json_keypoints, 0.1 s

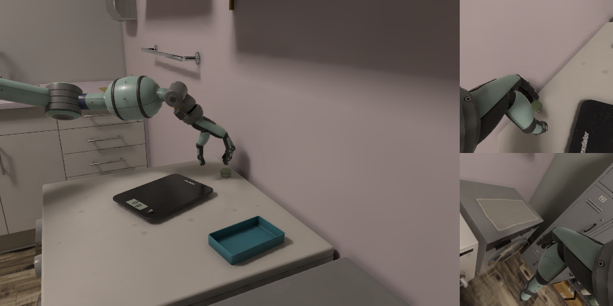R 508 22 275, 0 0 -100, 100 0 0, 96, tips 15 -12 123, 21 106 124, 4 106 125, -13 107 122. L 401 818 64, -1 0 -100, -62 -78 1, 54, tips 15 -13 124, 21 -81 126, 4 -82 125, -12 -82 122. Camera 1041 118 429, -60 72 -34, 77 64 1
{"right": {"points": [508.1, 21.8, 394.9, 450.2, 21.6, 274.9, 566.2, 21.6, 274.9], "thumb": [14.9, -12.0, 123.1], "index": [21.1, 105.6, 124.2], "middle": [3.9, 106.3, 125.3], "ring": [-12.6, 106.7, 121.6]}, "left": {"points": [402.8, 818.0, 183.6, 378.3, 789.3, 63.9, 424.1, 846.9, 63.4], "thumb": [15.2, -12.8, 124.3], "index": [20.9, -81.0, 125.5], "middle": [4.1, -81.8, 125.3], "ring": [-12.4, -81.9, 121.6]}}

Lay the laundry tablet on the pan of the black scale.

{"right": {"points": [508.0, 21.7, 395.0, 450.1, 21.6, 274.9, 566.1, 21.6, 275.0]}, "left": {"points": [401.3, 819.0, 183.3, 379.5, 789.7, 63.2, 422.3, 849.9, 63.4], "thumb": [15.3, -12.6, 124.3], "index": [20.9, -81.1, 125.5], "middle": [4.1, -82.0, 125.3], "ring": [-12.4, -78.9, 121.6]}}
